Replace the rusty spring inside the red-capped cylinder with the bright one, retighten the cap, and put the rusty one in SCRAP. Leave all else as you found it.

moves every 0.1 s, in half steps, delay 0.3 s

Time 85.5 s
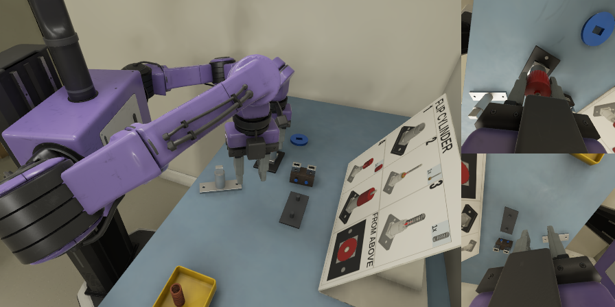C539 R502608358500600500401500485038e443560298 L521632417500600500599500489044e486602488

hold
L500500500500498500511
L500500500500494500500
L498500499500490500500
L498500499500484500500
L498500499498456499500
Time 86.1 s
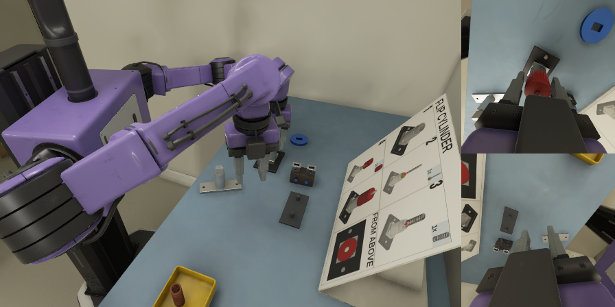C539 R502608358500600500401500485038e443560298 L521632417500600500599500487055e486603488

L500500500498422499500e498478509
L500500500500388500500
L500500500500368500500e494456511
L500498500500356500500
L500498500500354500500e494454505
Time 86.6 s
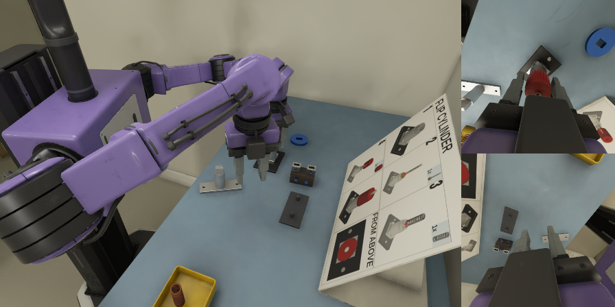C539 R502608358500600500401500484038e443560298 L521632416500600500598500519055e486600489

L500498500500352500500
L500500500500354500500e492458504
L502500501500352500500
L500500500500354500500e490458503
L499498502500354500500
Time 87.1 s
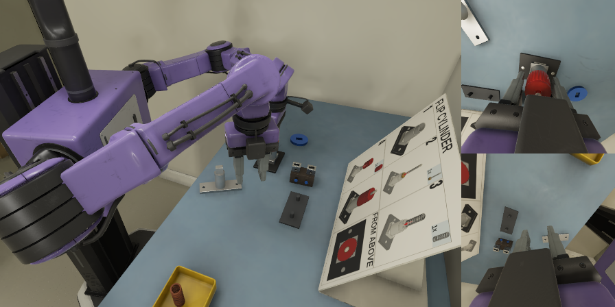C539 R502608358500600500401500485038e443561298 L521632416500600500530500595055e484590491

L500498500500354500500e488456499
L500498500500352500500
L500500500500352500500e488456493
L500500500500354500500
L500500500500354500500e486456489
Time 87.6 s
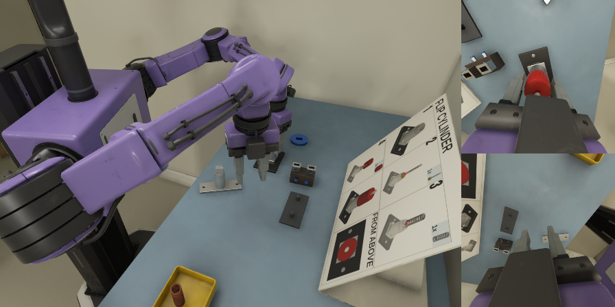C539 R502608358500600500401500485038e443560298 L521632416500600500428500569055e482580491

L500498500500354500500
L500498500500352500500e484456485
L500498500500354500500
L500500500500354500500e480454480
L500500500500354500500
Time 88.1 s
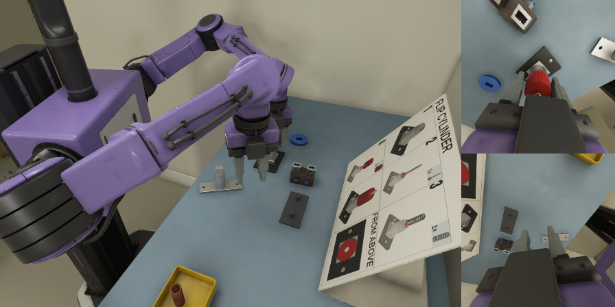C539 R502608358500600500401500485038e443560298 L521632416500600500406500466055e479570489

L500498500500352500500e476452472
L500498500500352500500
L499498502500354500500e474454468
L499500502500354500500
L500500500500354500500e471454460
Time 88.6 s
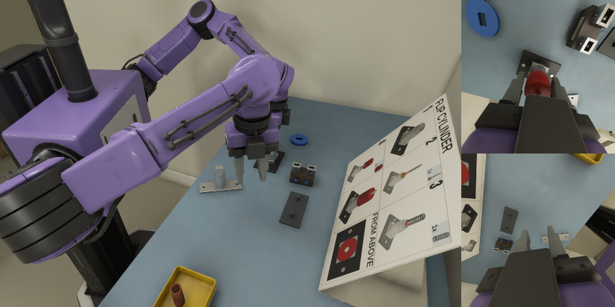C539 R502608358500600500401500485038e443560298 L521632416500600500489500401055e474559484

L500500500500354500500
L500498500500356500500e469460451
L500498500500366500500
L500498500500384500500
L500498500498422499500
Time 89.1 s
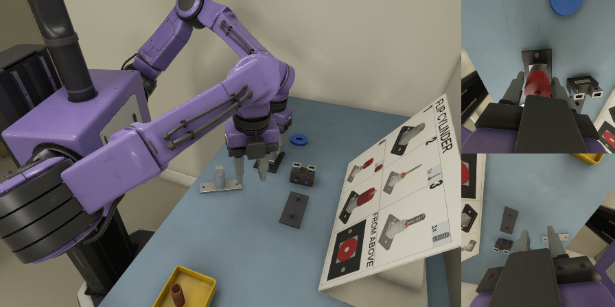C539 R502608358500600500401500485038e443560298 L521632416500600500584500445055e468549475

Le491492488
hold
hold
hold
L500500500500500500460
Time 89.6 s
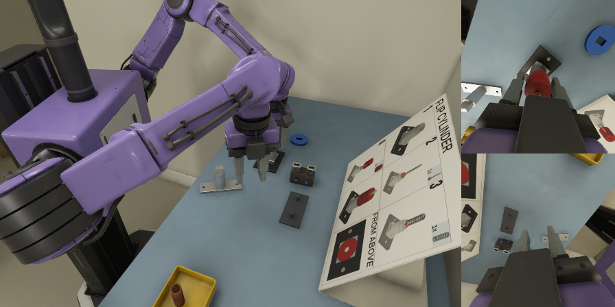C539 R502608358500600500401500485038e443560298 L521632416500600500600500508055e463543467

L500500500500500500460
L500500500500500500460
L500500500500500500490
L500500500500506500490
L500500500500536500490
L500500500500572500500e518518529
L500500500500606500500
